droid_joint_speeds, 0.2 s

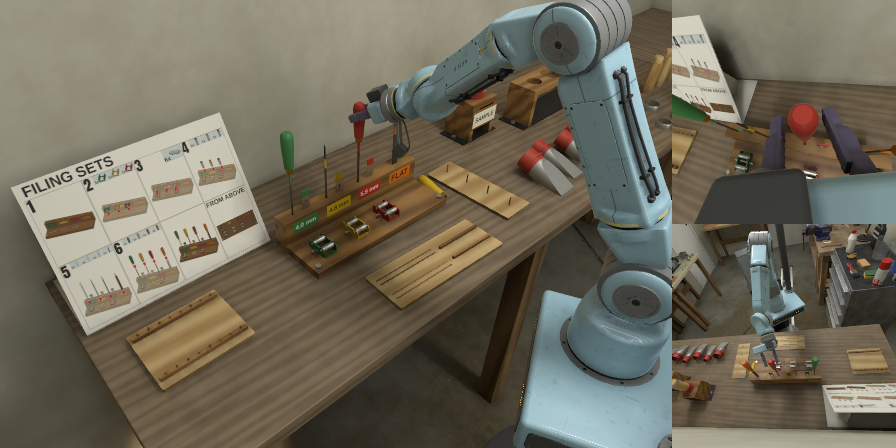R joints 8 23 -21 112 120 28 -139, 633 -207 259, 86 -14 -49, -16 -99 1, 39. Torso joints 478. Camera 260 765 819, 31 -71 -63, -92 -39 -1

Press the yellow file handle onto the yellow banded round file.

[-0.01, -0.08, -0.01, 0.07, -0.02, -0.01, 0.00, 0.46, 0.000]
